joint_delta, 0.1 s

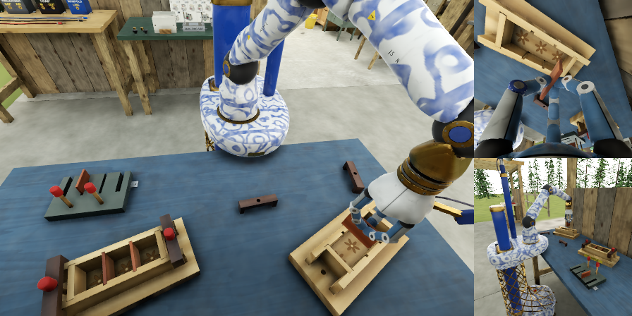R joints -22 38 -4 78 1 65 85, 572 176 178, 0 -2 -100, 40 -92 2, 2, tips 0 -11 147, 6 6 145, -6 6 144. Torso joints 592. Base. Camera 721 -135 570, -68 15 -72, 17 99 4

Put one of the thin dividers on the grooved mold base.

R492529503486502481505498t500512494i491493494m508493494 B500500500
